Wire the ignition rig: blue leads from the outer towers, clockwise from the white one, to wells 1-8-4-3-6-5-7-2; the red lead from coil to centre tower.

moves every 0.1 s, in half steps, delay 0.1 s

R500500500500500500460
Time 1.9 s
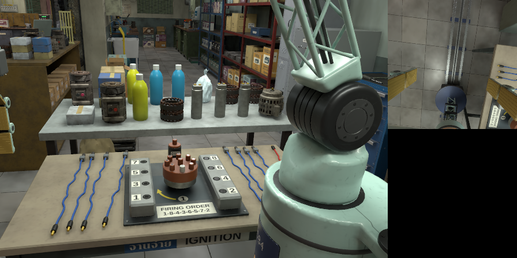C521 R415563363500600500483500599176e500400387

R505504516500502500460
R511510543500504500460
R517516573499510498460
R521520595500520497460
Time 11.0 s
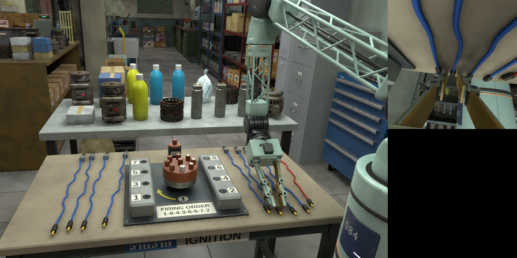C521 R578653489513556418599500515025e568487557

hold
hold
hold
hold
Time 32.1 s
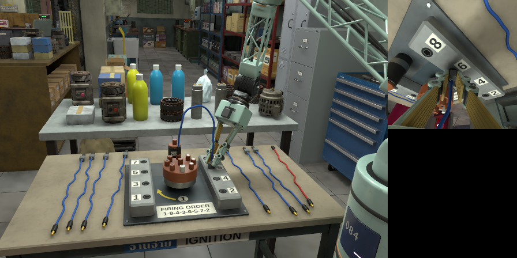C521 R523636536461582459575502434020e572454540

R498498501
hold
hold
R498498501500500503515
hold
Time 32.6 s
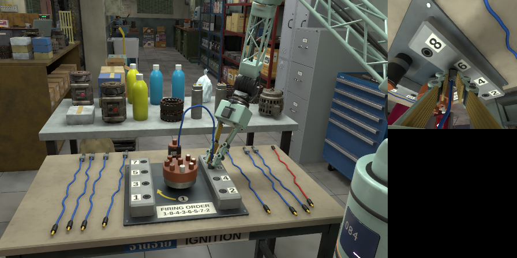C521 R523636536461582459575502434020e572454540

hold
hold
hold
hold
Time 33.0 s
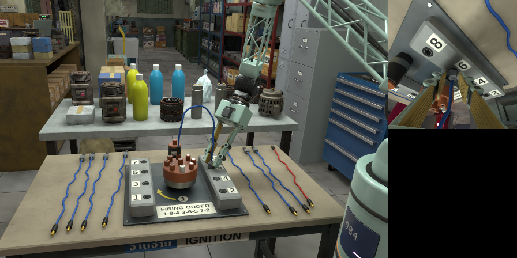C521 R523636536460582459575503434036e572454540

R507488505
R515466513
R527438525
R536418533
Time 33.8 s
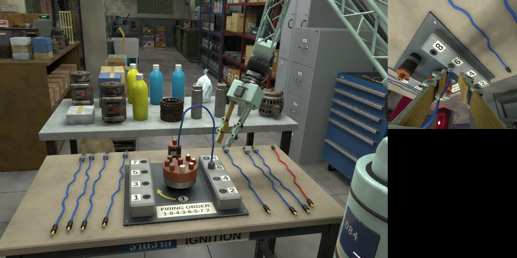C521 R536616545459582460574504433036e586439535

R503470406
R480472391499496498500
R466474395497492500489
R452476400493486501500
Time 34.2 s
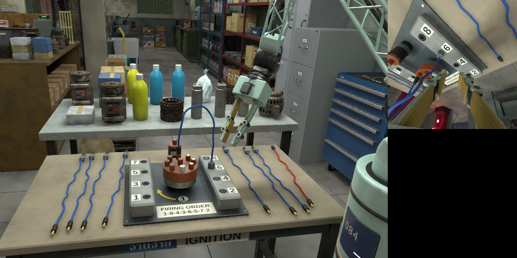C521 R537609527459582460575504434036e588430527

R439478406490482503500
R427482413488480504500
R417486420488480507500
R412488427488480507500
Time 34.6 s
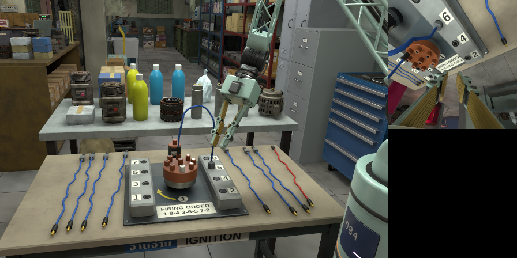C521 R524605508464579451582503443025e577426517

R409490432488480507500
R407492433489480506500
R404496436489480506500
R402502437489482506500
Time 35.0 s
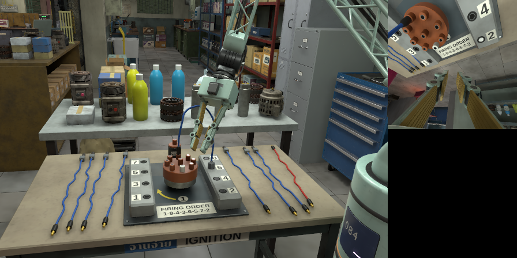C521 R505603494470575441590501456025e562429510

R402510442488482507500
R401520448488484507500
R400530457489484506500
R399540462489484506500
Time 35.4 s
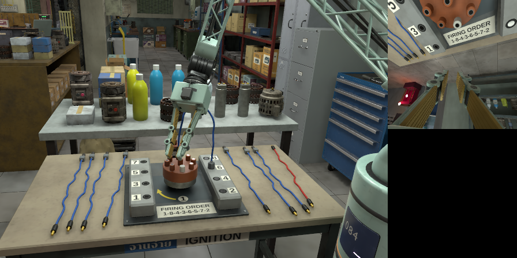C521 R485605483478571433595500469025e545438505

R400546467489484506500
R401552471489484506500
R401554471489484506500
R399556472489484506500
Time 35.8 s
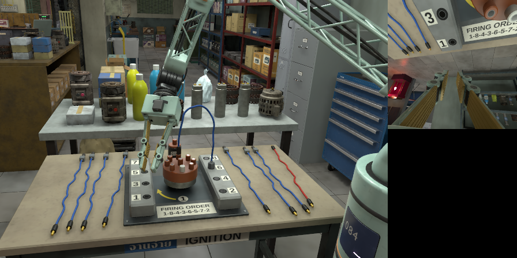C521 R465614476487566426598499482025e526455503

R401558471491486505500
R404558471490486503500
R408562473491488505500
R412572475492490503500
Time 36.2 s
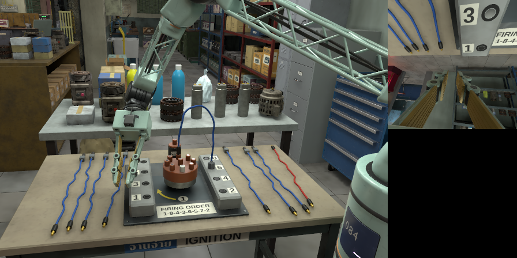C521 R445625471498560420600498496025e509478500

R433576479495496504500
R460574488497500505500
R485554494
hold
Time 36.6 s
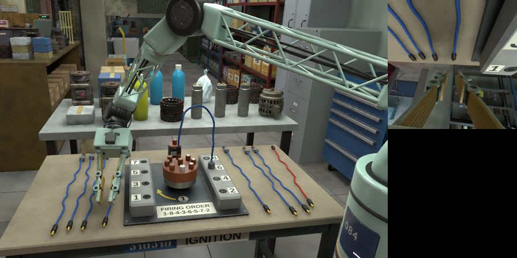C521 R433640468503557418600499502025e498500498

R499508498
hold
hold
hold
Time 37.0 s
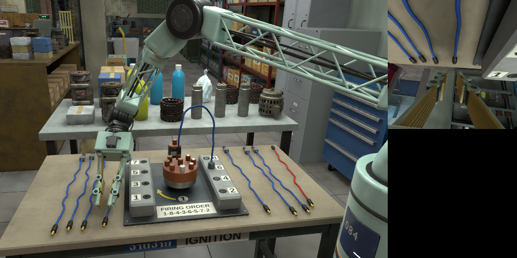C521 R433642467500557418600500500025e498502499

hold
hold
R500502497
hold
hold
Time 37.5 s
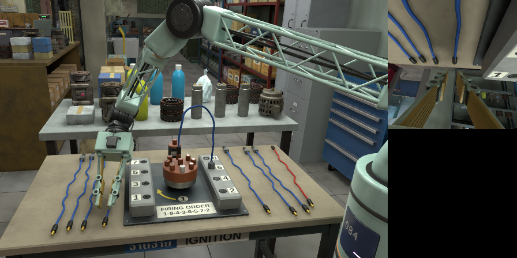C521 R433642467500557418600500500025e498502499

hold
R501514502499494498500
R501530502499490498500
R498544501499490498500
R500540500
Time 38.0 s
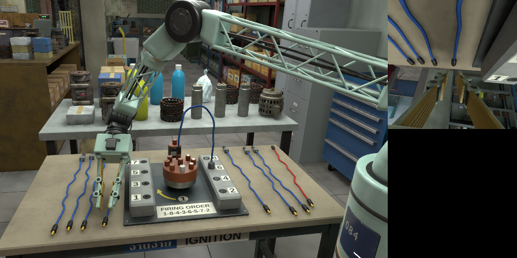C521 R433645467503557418600500504025e497506498

R500536500500498500500
R502528499
R500516500
hold
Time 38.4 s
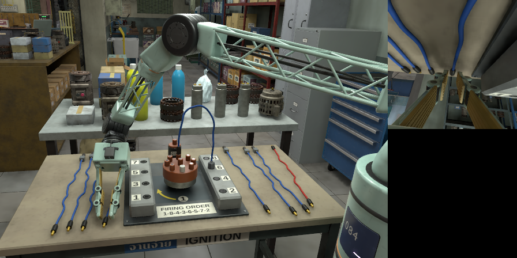C521 R433652467506557418600499507025e495515499

hold
R500500500501500502475
hold
hold
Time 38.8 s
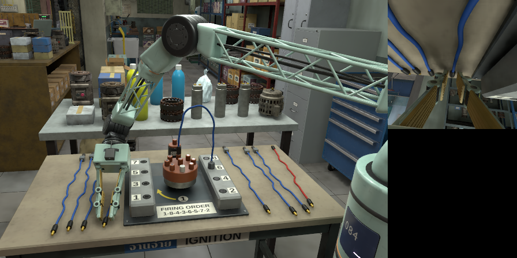C521 R433653467506557418600500507025e495515499

hold
hold
hold
hold
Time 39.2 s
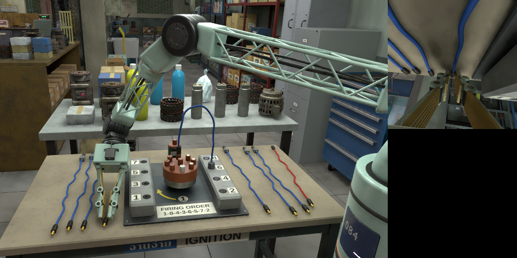C521 R433653467506557418600500507014e495515499

hold
R500472500
R502440496
R509408488506500501500
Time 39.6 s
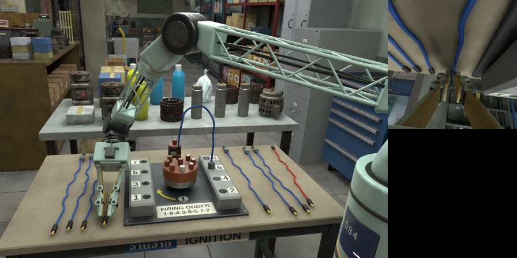C521 R433650467505557418600500506014e495513499

R516398475509500498500
R523398467513500497500
R524408463517500499500
R526414459519500498500
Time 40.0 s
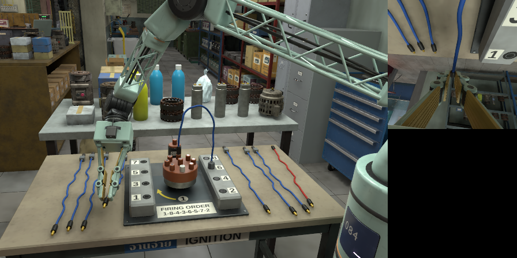C521 R437629462503563422600501504014e500489493

R528416455522502498500
R528418455523502497500
R529416452526500497500
R529416452526500497500
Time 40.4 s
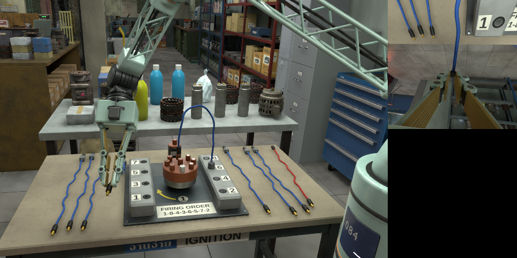C521 R443612453500574433600501501014e508461480

R531414448526502497500
R532412450528502496500
R532408447528502496500
R532406444528502496500
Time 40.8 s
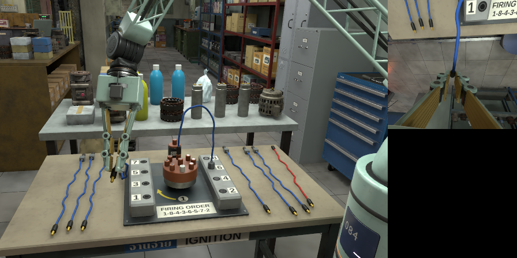C521 R449594443498586449600501498014e521435462

R534404443530504497500
R534402443530504497500
R542402450529504495500
R549406459529504495500
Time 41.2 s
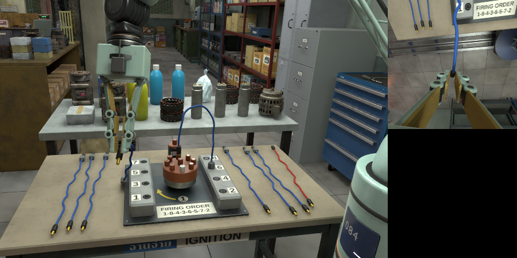C521 R456574431497595468600501495014e539414442

R565414479529504495500
R580422501531504494500
R591440528531504494500
R595456547532506493500
